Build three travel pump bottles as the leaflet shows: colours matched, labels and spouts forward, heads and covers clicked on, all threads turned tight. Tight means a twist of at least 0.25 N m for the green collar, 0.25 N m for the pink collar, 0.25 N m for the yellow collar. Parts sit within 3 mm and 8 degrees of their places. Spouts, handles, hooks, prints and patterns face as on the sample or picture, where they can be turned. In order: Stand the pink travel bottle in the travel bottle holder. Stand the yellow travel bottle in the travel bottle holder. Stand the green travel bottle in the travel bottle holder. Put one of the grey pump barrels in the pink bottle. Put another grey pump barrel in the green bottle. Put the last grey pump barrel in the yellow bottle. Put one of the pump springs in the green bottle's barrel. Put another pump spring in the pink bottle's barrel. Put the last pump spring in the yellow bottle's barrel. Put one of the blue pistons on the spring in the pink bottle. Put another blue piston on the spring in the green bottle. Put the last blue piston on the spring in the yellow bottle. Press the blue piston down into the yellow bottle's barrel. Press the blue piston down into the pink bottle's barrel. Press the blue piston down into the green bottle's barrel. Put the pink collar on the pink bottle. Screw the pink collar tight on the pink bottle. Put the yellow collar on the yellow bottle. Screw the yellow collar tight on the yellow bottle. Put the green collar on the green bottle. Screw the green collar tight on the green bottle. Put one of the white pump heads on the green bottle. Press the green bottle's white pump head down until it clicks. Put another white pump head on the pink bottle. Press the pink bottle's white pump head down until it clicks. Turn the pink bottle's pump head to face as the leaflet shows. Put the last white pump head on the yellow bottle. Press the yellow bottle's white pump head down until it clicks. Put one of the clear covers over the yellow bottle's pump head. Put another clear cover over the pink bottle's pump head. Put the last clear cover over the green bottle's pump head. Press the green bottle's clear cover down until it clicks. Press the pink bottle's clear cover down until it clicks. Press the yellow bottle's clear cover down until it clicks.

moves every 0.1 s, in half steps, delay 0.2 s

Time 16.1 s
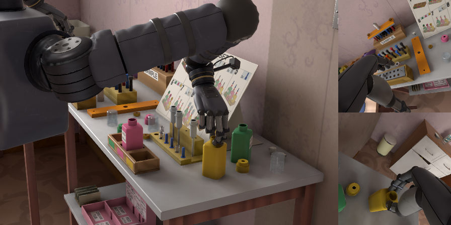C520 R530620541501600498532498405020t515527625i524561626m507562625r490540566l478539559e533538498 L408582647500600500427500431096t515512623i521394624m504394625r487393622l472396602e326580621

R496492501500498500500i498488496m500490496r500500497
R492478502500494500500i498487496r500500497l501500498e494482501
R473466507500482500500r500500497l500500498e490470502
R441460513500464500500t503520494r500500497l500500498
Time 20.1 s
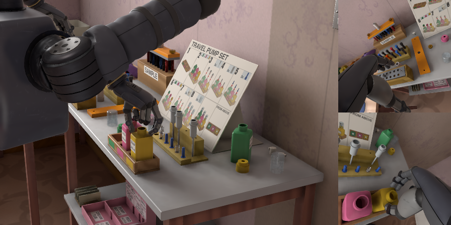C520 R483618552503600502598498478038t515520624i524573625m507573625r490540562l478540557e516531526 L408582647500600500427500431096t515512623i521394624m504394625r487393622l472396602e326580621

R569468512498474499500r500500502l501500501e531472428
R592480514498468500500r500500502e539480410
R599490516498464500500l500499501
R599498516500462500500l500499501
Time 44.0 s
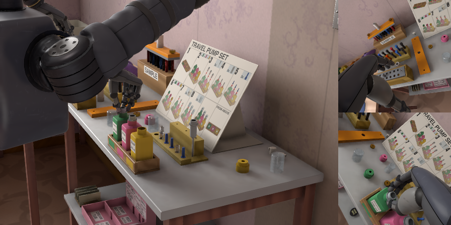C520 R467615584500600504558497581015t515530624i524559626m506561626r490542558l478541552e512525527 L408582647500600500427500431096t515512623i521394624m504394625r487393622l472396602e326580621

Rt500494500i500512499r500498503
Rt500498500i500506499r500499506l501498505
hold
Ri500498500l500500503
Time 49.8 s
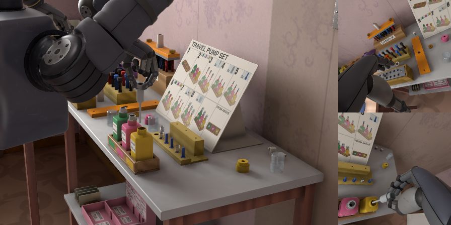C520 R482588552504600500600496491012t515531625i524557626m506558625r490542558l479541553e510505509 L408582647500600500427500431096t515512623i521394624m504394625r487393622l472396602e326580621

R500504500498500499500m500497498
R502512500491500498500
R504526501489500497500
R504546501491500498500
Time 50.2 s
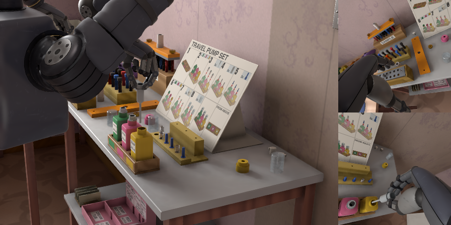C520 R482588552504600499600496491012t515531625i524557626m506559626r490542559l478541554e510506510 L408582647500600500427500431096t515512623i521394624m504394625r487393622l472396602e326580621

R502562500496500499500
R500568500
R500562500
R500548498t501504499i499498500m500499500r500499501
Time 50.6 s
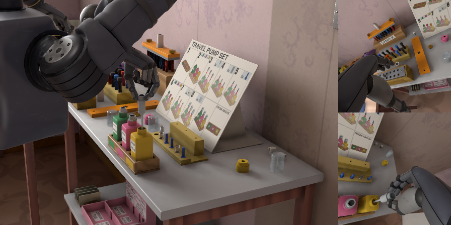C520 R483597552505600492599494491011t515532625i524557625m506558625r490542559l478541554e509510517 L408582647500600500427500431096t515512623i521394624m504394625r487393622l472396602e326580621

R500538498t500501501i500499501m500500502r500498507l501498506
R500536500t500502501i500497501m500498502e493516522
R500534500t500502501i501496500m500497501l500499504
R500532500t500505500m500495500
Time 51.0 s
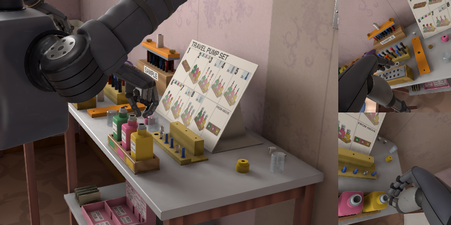C520 R483608552505600492599494491002t515538624i523554625m506556625r490541561l479540555e510517523 L408582647500600500427500431096t515512623i521394624m504394625r487393622l472396602e326580621

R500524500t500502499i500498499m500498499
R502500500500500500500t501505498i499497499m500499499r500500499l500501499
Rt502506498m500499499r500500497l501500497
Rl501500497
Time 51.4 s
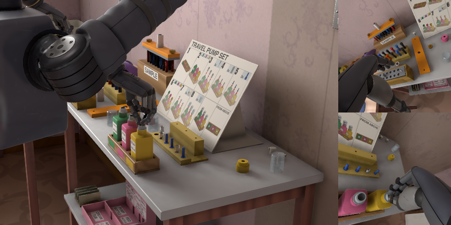C520 R482613552506600493599493491000t514541624i524551625m506551624r490540566l479539559e509519526 L407582647500600500427500431096t515512623i521394624m504394625r487393622l472396602e326580620

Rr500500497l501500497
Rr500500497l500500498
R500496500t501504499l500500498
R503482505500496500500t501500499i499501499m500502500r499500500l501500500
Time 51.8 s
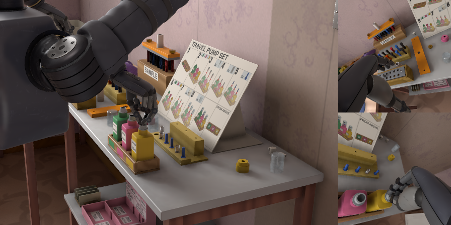C520 R483613552506600493599494491000t515542624i524551625m506551624r491540562l479539556e509519526 L408582647500600500427500431096t515512623i521394624m504394625r487393622l472396602e326580621

R506472517500490502500t500493501i501509501m500508501r500500502l500500503
R512482548502472501500t500489501i502513501m500511501
R518502580503454503500t500490501i500510500r500500502l500500503
R522514596503444503500r500500502e526532496
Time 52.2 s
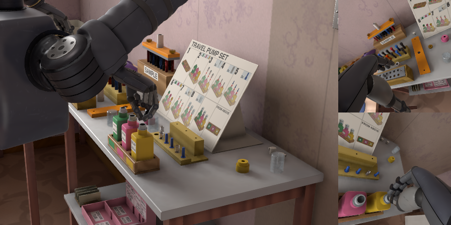C520 R483609554505600493600494494000t515540623i524553625m506554624r490540562l479539556e509517524 L408582647500600500427500431096t515512623i521394624m504394625r487393622l472396602e326580621

R524522597505442503500r500500502l500500502e535542493
R524526595507442502500r500500502e540558494
R523530593506444500500e538562495
R521536592506446500500e530560497
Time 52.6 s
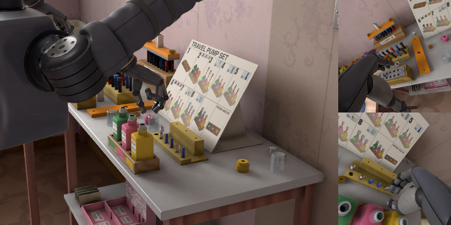C520 R487612573505600497595496532017t515531624i524563625m506563625r490540564l479539559e514522523 L408582647500600500427500431096t515512623i521394624m504394625r487393622l472396602e326580621

R521544590506448500500e530570497
R521552583506450499500e523568502
R520560569506458499500
R511558545504472499500
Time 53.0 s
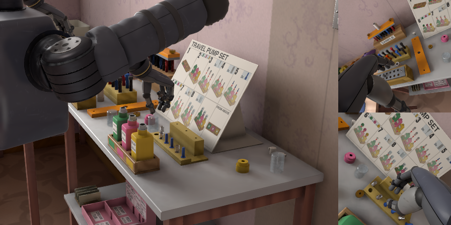C520 R492619593504600502575496566017t515530624i524563625m506563625r490540565l479539560e521536522 L408582647500600500427500431096t515512623i521394624m504394625r487393622l472396602e326580621

R504548524502484500500e507548504
R501526510
R500508502
hold
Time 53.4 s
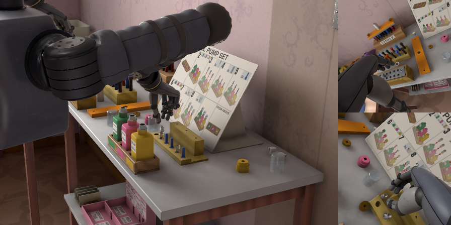C520 R495631603504600504558494581017t515530624i524563625m506563625r490540566l479539560e523547524 L408582647500600500427500431096t515512623i521394624m504394625r487393622l472396602e326580620

hold
R498512500502500500500
R498524500
R500528500
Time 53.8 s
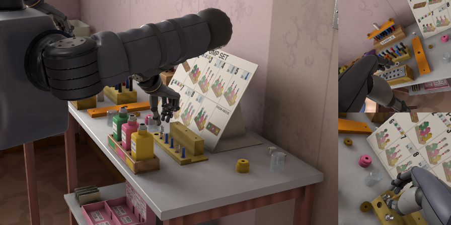C520 R495632604504600505558493581017t515530624i524563625m506563625r490540566l479539560e523548524 L408582647500600500427500431096t515512623i521394624m504394625r487393622l472396602e326580621

R500524502
R500514500
hold
R500500500
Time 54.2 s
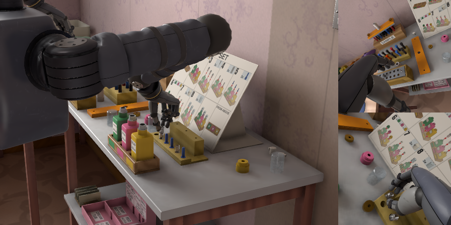C520 R495637604504600506558493581017t515530624i524563625m506563625r490540566l479539560e523552525 L408582647500600500427500431096t515512623i521394624m504394625r487393622l472396602e326580621

R500500500
Rt500505500i500496500m500496500
Rm500495500
Rt500505500i500495500m500495500
Rt500505500i500495500m500495500
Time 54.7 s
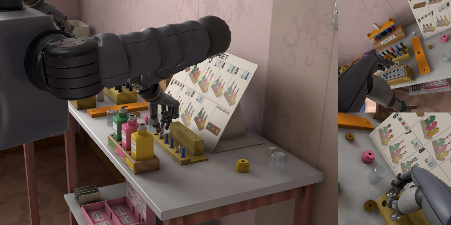C520 R494638604504600506558493581013t515533625i524561625m506561625r490540566l479539560e523552525 L408582647500600500427500431096t515512623i521394624m504394625r487393622l472396602e326580621

Rt500505500i500495500m500495500
Rt500501500i500499500m500499500
Rt501506498i499498499m500498499l500500499
Rt501510496i499497498m500497497r500500497l501500497
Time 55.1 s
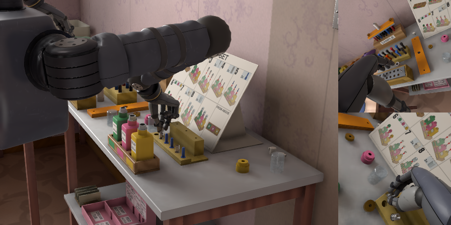C520 R494638604504600506558493581005t515536625i524557626m506556626r490540566l479539560e523552525 L408582647500600500427500431096t515512623i521394624m504394625r487393622l472396602e326580621

R500498500i499496498
R500484500i499494498m500495498r500500497l501501497
R497466497499500502500r500500497l501500497
R489442490497500505500l500500498
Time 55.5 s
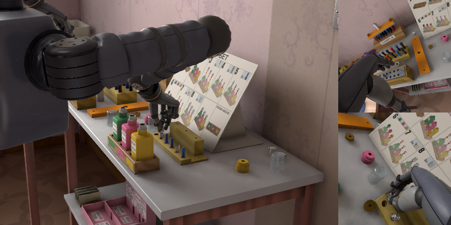C520 R494637604504600506558493581003t516538624i524557625m506556625r491540563l479539557e523552525 L408582647500600500427500431096t515512623i521394624m504394625r487393622l472396602e326580621

R480422485493500506500t500508498r500500497l500500498
R465416476486500510500
R452420467481500513500r499501497l500501498
R445428460477500514500
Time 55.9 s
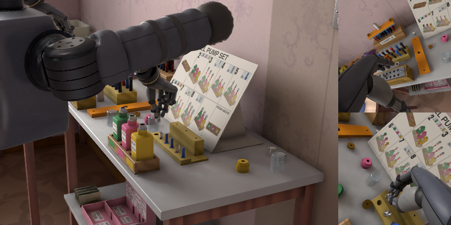C520 R491624602501600502558498582003t515537624i524556625m506555625r491540560l479540554e523544523 L408582647500600500427500431096t515512623i521394624m504394625r487393622l472396602e326580621

R439436455473500517500
R434446453472500519500t500509497m500497499r500501499l500501498
R434458453474500519500
R445478460477498516500
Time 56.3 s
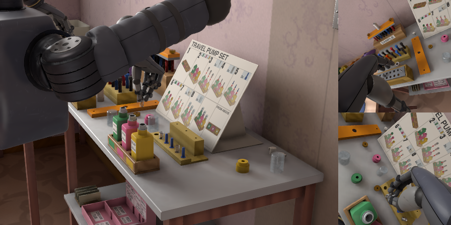C520 R479609592489598485557518580003t515538624i524556625m506555625r490541557l478541552e521533521 L408582647500600500427500431096t515512623i521394624m504394625r487393622l472396602e326580621

R460496471483498513500m500496498r500502499
R480504485
hold
hold
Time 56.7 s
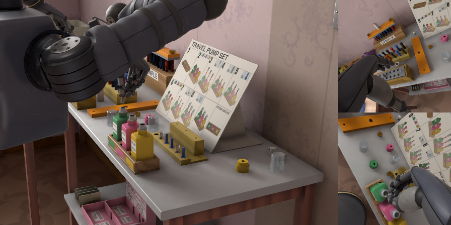C520 R468605584480594471554535577003t515538624i524556625m506555625r490542556l478541551e519531522 L408582647500600500427500431096t515512623i521394624m504394625r487393622l472396602e326580621

R500500500
R500502502
R501512504
R503522505498502500500
R504518509
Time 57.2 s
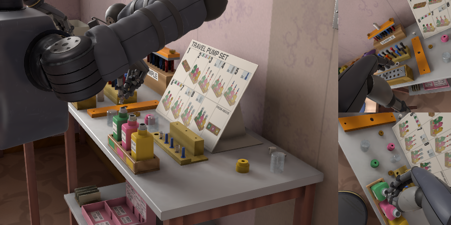C520 R467605584479593471554536576003t515538624i524556625m506555625r490543556l478541551e519531522 L408582647500600500427500431096t515512623i521394624m504394625r487393622l472396602e326580621

R506510509500500500500
R506506509
R506504507503500497500
R500504498514500490500e495484497
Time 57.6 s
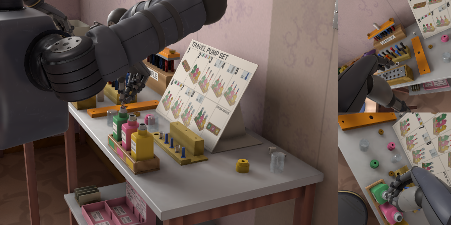C520 R469608586479593470554537576003t515538624i524556625m506555625r490543556l478541551e519533524 L408582647500600500427500431096t515512623i521394624m504394625r487393622l472396602e326580621

R493504489527500483500
R488504484531500478500
R488506484531500478500
R490512486531500478500
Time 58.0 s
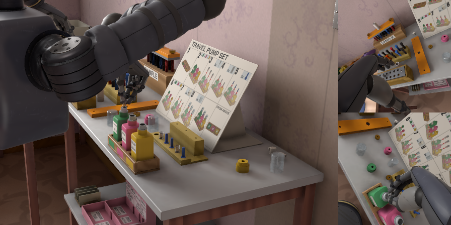C520 R469610585488598483557521580003t515538624i524556625m506555625r490543556l478541551e518531523 L408582647500600500427500431096t515512623i521394624m504394625r487393622l472396602e326580621

R493514487528500479500
R494510493517500487500
hold
hold
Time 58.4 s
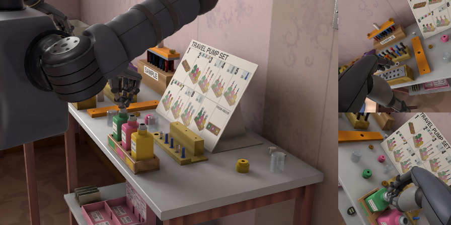C520 R467612583503600504558495582003t515538624i524556625m506555625r490543556l478541551e515528526 L408582647500600500427500431096t515512623i521394624m504394625r487393622l472396602e326580621

hold
R500500498t500504499i499498499m500498499
Rt500499500i500499500m500499500
Rt500499500i500501500m500501500
Rt500498500i500503500m500503500
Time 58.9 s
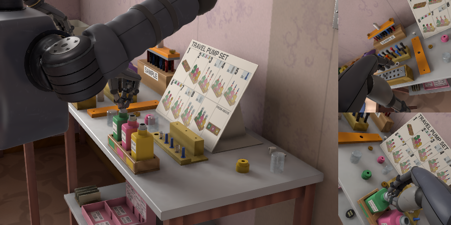C520 R467612583504600505558494581003t515538624i524557625m506556625r490543556l478541551e514529527 L408582647500600500427500431096t515512623i521394624m504394625r487393622l472396602e326580621

Rt500497500i500504500m500504500
Rt500495500i500506500m500507500r500499502l500499501
Ri500504500m500505500r500497503l501498505
Rr500498506l500499504
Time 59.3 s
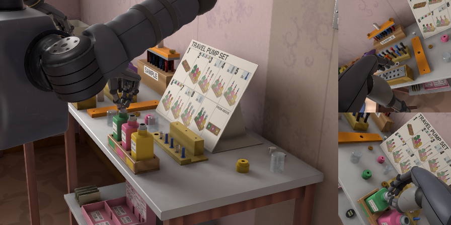C520 R467612583504600505558494581009t515535625i524560625m506558625r490543556l478541551e514529527 L408582647500600500427500431096t515512623i521394624m504394625r487393622l472396602e326580621

Rr500499504l500499503
Rl500500503
R502488501r500500502l500500503
R504470501500498500500
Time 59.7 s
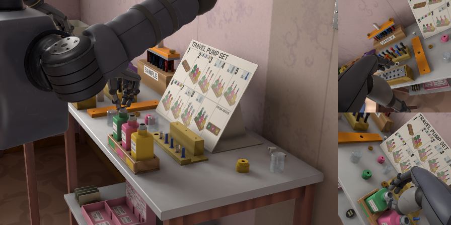C520 R467612583504600505558494581017t515531625i524563625m506563625r490540561l478540555e514529527 L408582647500600500427500431096t515512623i521394624m504394625r487393622l472396602e326580621

R526476506500486500500r500500502l501500502
R560504516500466500500r500500502
R582534525500456500500r500500502
R589554525500456500500r500500502l500500501
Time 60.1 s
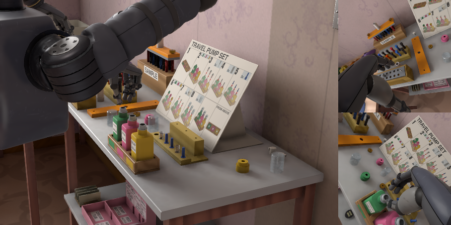C520 R470608585504600505551494586018t515531625i524563625m506563625r490540564l479539558e520528519 L408582647500600500427500431096t515512623i521394624m504394625r487393622l472396602e326580621

R580566523502458500500e543546448
R571574519502460500500e530544464
R553572515500470500500
R533562508500482500500
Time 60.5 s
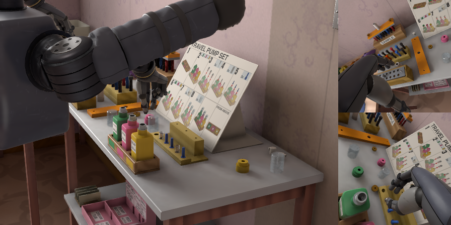C520 R486618589502600506525494597018t515531625i524563625m506563625r490540566l479539560e528535509 L408582647500600500427500431096t515512623i521394624m504394625r487393622l472396602e326580621

R517542504502492501500e513540493
Re509530494
R502504500500500500500
hold
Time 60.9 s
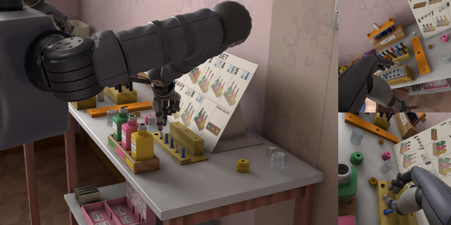C520 R495631592500600506510494599018t515531625i524563625m506563625r490540566l479539560e531543507 L408582647500600500427500431096t515512623i521394624m504394625r487393622l472396602e326580621

hold
R499510502
R499522502
R498528500
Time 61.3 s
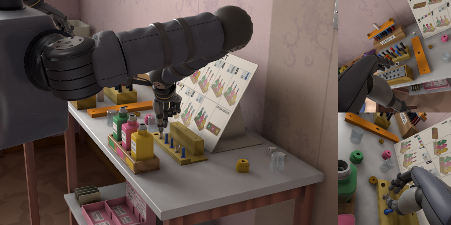C520 R495632592500600506510494599018t515531625i524563625m506563625r490540566l479539560e531544506 L408582647500600500427500431096t515512623i521394624m504394625r487393622l472396602e326580620

R500524500e504534499
R500516500
hold
hold
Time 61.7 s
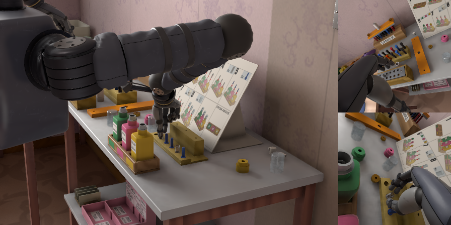C520 R494637592501600506510494599018t515531625i524563625m506563625r490540566l479539560e532550507 L408582647500600500427500431096t515512623i521394624m504394625r487393622l472396602e326580621

hold
Rt500505500i500496500m500495500
Rt500506500i500495500
Ri500495500m500494500
Rt500505500i500495500m500494500
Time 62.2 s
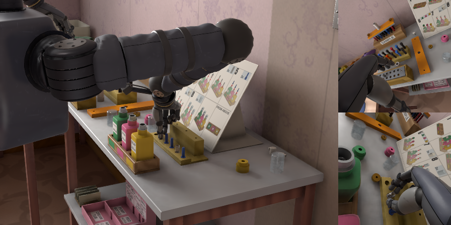C520 R495638592501600506510494599016t515532625i524563625m506562626r490540566l479539560e532551507 L408582647500600500427500431096t515512623i521394624m504394625r487393622l472396602e326580621

Rt499505500i500495500m500494500
Rt499500500i499494500m500499500
Rt500504498i499498499m500498498
Rt501510496i499498498m499496497r500500498l500500498
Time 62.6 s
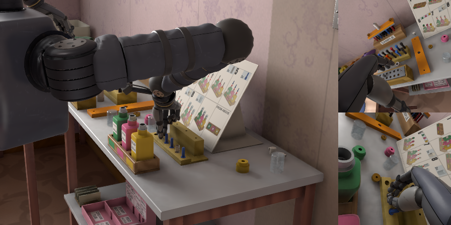C520 R495638592501600506510494599005t515536625i524557626m507556626r490540566l479539560e532551507 L408582647500600500427500431096t515512623i521394624m504394625r487393622l472396602e326580621

R500498500r500500497
R500486500t501508498m500496499l501500497
R498474500t500506498i499496499r500500497
R497462497500498498500r500500497l501501498
